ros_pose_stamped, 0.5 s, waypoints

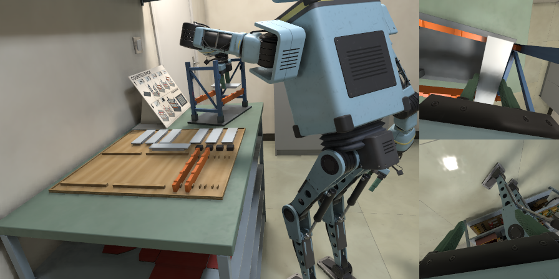R 28 -334 451, 17 53 -83, -77 60 23, 110. L 550 157 998, 7 -12 -99, 52 -84 14, 43. Base. Camera -764 894 1271, 85 -39 -36, -45 -89 -10
right_pose: {position: {x: 0.0278, y: -0.3338, z: 0.4513}, orientation: {x: -0.390, y: 0.874, z: 0.215, w: 0.194}}
right_gripper: {position: 0.1100}
left_pose: {position: {x: 0.5499, y: 0.1573, z: 0.9980}, orientation: {x: 0.959, y: 0.275, z: 0.019, w: 0.068}}
left_gripper: {position: 0.0433}
base: {forward: 0.0000, left: 0.0000, turn_left: 0.000}

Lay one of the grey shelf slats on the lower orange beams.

right_pose: {position: {x: 0.0277, y: -0.3339, z: 0.4512}, orientation: {x: -0.390, y: 0.874, z: 0.215, w: 0.194}}
left_pose: {position: {x: 0.5562, y: 0.1481, z: 0.9913}, orientation: {x: 0.959, y: 0.275, z: 0.019, w: 0.068}}
left_gripper: {position: 0.0336}
base: {forward: 0.0000, left: -0.0001, turn_left: 0.000}
